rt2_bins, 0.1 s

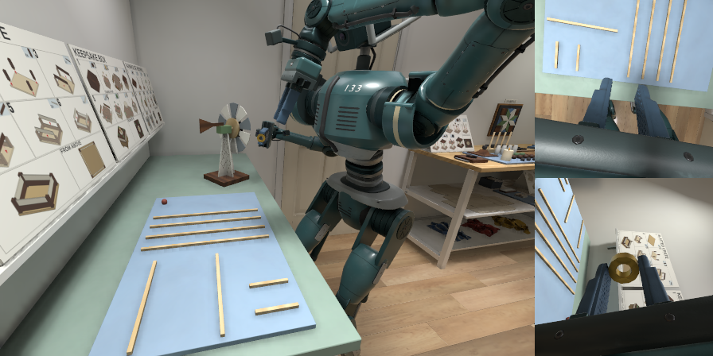R 207 -298 1024, 64 76 3, -13 6 99, 33. L 365 90 1151, 32 -17 -93, -34 -94 6, 28. Base. Camera 665 569 1209, -46 -82 -34, -88 48 4

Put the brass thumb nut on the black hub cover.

0 128 128 128 128 128 128 255 128 128 128 128 128 128 190 127 127 127
